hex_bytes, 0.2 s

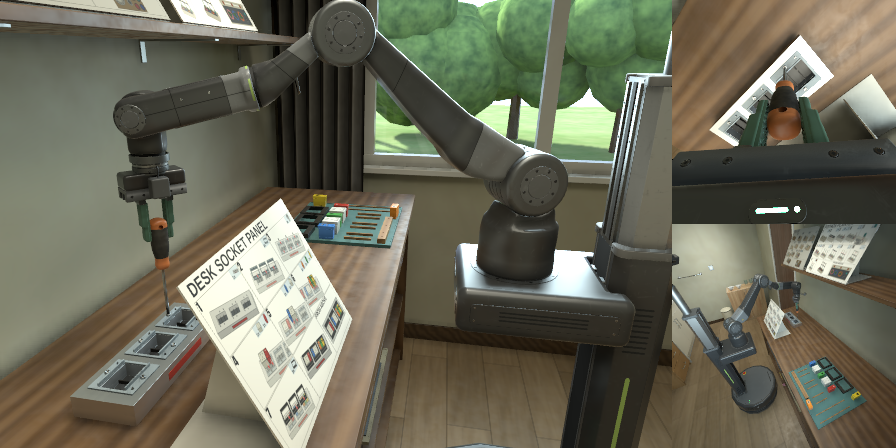R -339 318 898, 0 100 0, 78 1 63, 31. Base. Camera 541, 0 32 95, 100 0 0

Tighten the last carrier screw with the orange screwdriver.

8057F981F801802BDDCE1800800800
